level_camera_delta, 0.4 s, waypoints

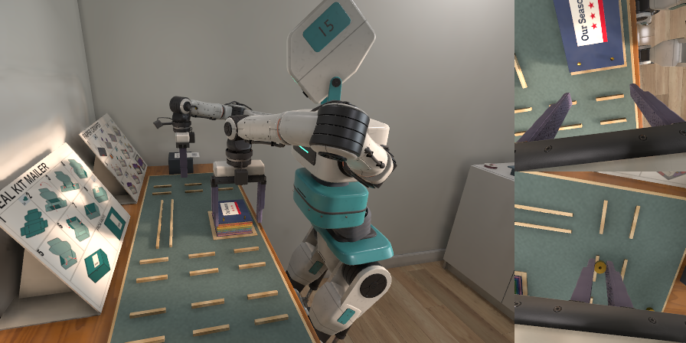R -270 414 1085, -1 100 0, -24 0 97, 21. L -40 414 737, -1 100 1, 97 0 23, 110. Base. Camera 505, 1 35 94, 100 -3 0

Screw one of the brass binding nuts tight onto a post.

R572500402500458499492 L525501402499500500449 B500500500
